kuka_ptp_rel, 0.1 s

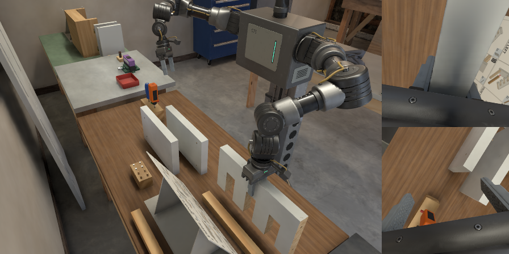R joints 107 57 -98 114 -73 22 15, 472 -293 344, 0 37 -93, 68 68 27, 110. L joints 105 50 -125 87 -67 10 -144, 540 461 210, 0 0 -100, 100 0 0, 35. Torso joints 805. Base. Camera 1054 887 937, -42 -69 -59, -85 52 -1

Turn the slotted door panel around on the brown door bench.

L: PTP_REL {A1 -0.34, A2 -0.07, A3 0.92, A4 1.51, A5 -0.46, A6 -0.77, A7 4.71}
L: GRIP(0.2)
